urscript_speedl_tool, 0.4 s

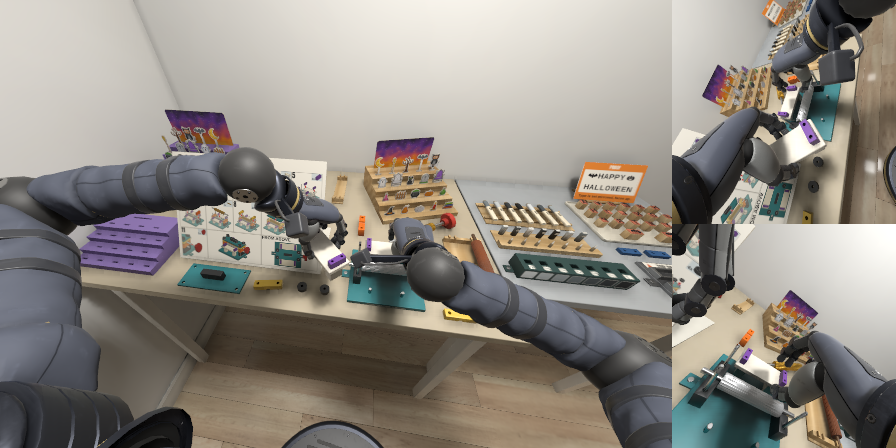R 141 395 358, 4 92 40, 12 -40 91, 35, tips 15 22 125, 24 72 125, 6 72 125, -10 41 64, -22 40 58. L -26 350 316, -1 100 0, -83 -1 -56, 44, tips 15 -17 124, 23 -77 126, 7 -77 125, -10 -43 56, -22 -42 51. Base. Camera 521, 0 67 74, 100 0 0

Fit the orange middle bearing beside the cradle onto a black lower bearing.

speedl(in_tool([-0.184, 0.128, 0.025, 0.57, 0.03, -0.28]), a=5) # right
rq_move(34) # right
set_thumb([0.000, -0.055, 0.001]) # right
set_index([0.000, 0.056, 0.000]) # right
set_middle([-0.001, 0.056, 0.000]) # right
set_ring([0.000, -0.001, 0.003]) # right
set_little([0.000, -0.001, 0.003]) # right
speedl(in_tool([0.181, -0.172, -0.002, 0.01, -0.01, -1.36]), a=5) # left
rq_move(177) # left
set_thumb([0.000, 0.000, 0.000]) # left
set_index([0.000, 0.000, 0.000]) # left
set_middle([0.000, 0.000, 0.000]) # left
set_ring([0.000, 0.000, 0.000]) # left
set_little([0.000, 0.000, 0.000]) # left
set_base([0.000, 0.000, 0.000])
